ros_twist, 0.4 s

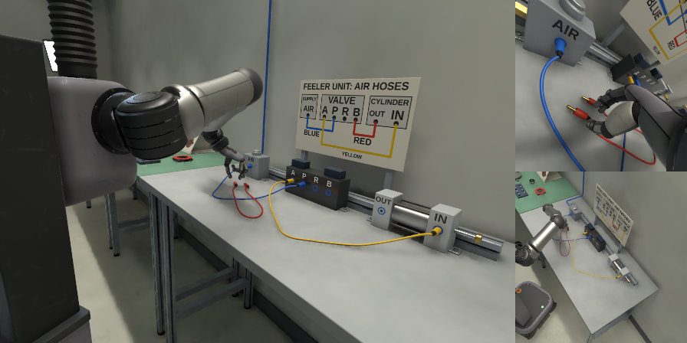R 553 -52 45, 6 3 -100, 42 -91 0, 22, tips 12 22 104, 20 56 105, 5 57 105, -8 33 56. Base. Camera -286 -524 319, 88 40 -26, 43 -90 5

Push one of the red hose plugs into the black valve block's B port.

twist: {linear: {x: 0.006, y: -0.002, z: -0.059}, angular: {x: 0.00, y: 0.00, z: 0.01}}
gripper: {position: 0.022}
thumb: {thumb_x: 0.000, thumb_y: 0.000, thumb_z: 0.000}
index: {index_x: 0.000, index_y: 0.000, index_z: 0.000}
middle: {middle_x: 0.000, middle_y: 0.000, middle_z: 0.000}
ring: {ring_x: 0.000, ring_y: 0.000, ring_z: 0.000}
cmd_vel: {linear: {x: 0.000, y: 0.000}, angular: {z: 0.000}}
